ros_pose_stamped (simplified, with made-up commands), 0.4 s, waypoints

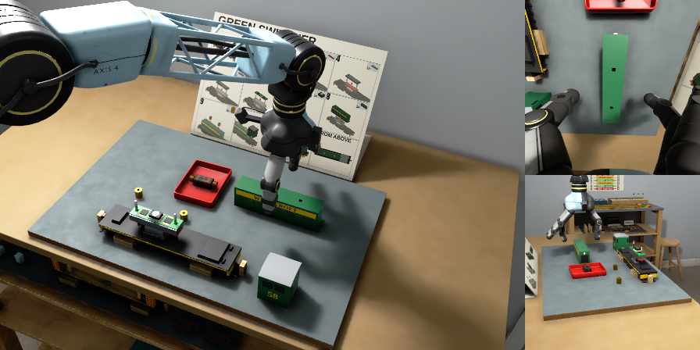R 584 -713 106, 0 0 -100, 91 -40 0, 110, tips 0 -69 176, 30 125 157, 0 65 178, -30 122 159. Camera -246 -617 857, 75 -5 -66, -2 -100 5
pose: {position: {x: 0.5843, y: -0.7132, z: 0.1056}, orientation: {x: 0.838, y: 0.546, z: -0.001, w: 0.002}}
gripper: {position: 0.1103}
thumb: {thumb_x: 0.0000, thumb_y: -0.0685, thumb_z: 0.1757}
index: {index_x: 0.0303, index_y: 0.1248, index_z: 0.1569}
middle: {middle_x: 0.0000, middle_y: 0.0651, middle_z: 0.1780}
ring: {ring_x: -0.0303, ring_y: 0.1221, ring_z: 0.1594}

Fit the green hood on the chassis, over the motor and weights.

pose: {position: {x: 0.5849, y: -0.7119, z: 0.0920}, orientation: {x: 0.838, y: 0.546, z: -0.001, w: 0.002}}
gripper: {position: 0.0829}
thumb: {thumb_x: 0.0000, thumb_y: -0.0584, thumb_z: 0.1757}
index: {index_x: 0.0303, index_y: 0.1248, index_z: 0.1572}
middle: {middle_x: 0.0000, middle_y: 0.0465, middle_z: 0.1780}
ring: {ring_x: -0.0303, ring_y: 0.1248, ring_z: 0.1568}
